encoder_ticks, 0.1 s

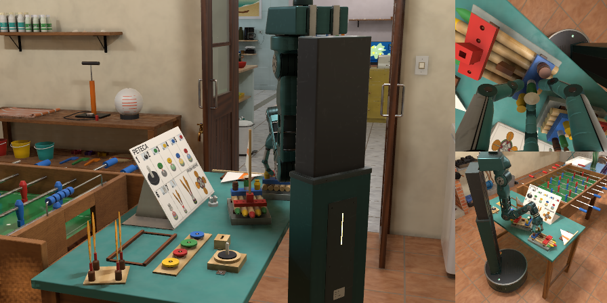R joints 26 -6 136 -11 -91 -168, 330 -146 103, -1 -1 -100, -74 67 1, 29, tips 0 -23 152, 20 12 152, -19 11 152. Torso joints 722. Base. Camera -1272 1100 668, 82 -52 -23, -54 -84 -1
2341,1980,3593,1923,1008,139,29,0,-23,152,20,12,152,-19,11,152,722,0,0,2048

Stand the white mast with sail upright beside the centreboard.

2341,1980,3593,1923,1008,139,32,0,-24,152,22,12,152,-20,12,152,722,0,0,2048
